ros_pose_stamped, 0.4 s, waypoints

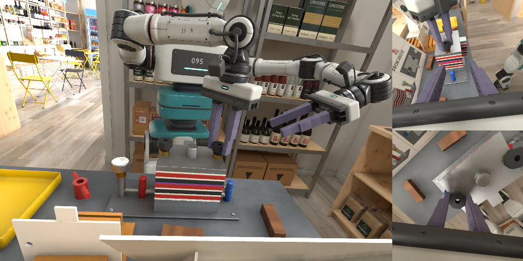R 552 -32 1040, 0 0 -100, -84 -54 0, 34. L 544 140 1094, -16 -85 -50, -98 19 0, 56. Base. Camera 955 -231 1265, -87 29 -39, 26 96 12
right_pose: {position: {x: 0.5515, y: -0.0316, z: 1.0400}, orientation: {x: 0.878, y: -0.478, z: -0.001, w: 0.001}}
right_gripper: {position: 0.0344}
left_pose: {position: {x: 0.5437, y: 0.1401, z: 1.0939}, orientation: {x: 0.553, y: -0.667, z: 0.318, w: 0.385}}
left_gripper: {position: 0.0559}
base: {forward: 0.0000, left: 0.0000, turn_left: 0.000}

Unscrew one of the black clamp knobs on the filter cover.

right_pose: {position: {x: 0.5514, y: -0.0307, z: 1.0398}, orientation: {x: 0.996, y: -0.092, z: -0.001, w: -0.003}}
right_gripper: {position: 0.0000}
left_pose: {position: {x: 0.5437, y: 0.1405, z: 1.0939}, orientation: {x: 0.552, y: -0.667, z: 0.319, w: 0.385}}
